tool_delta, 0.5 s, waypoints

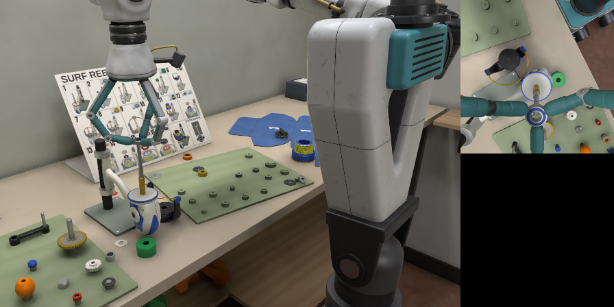R -167 300 702, 1 100 0, -24 0 -97, 20, tips 0 -18 167, 14 7 167, -14 8 167. Camera 486, 0 39 92, 100 -1 0

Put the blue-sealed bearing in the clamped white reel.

R499501548500499500485t500501499i497499499m503499499
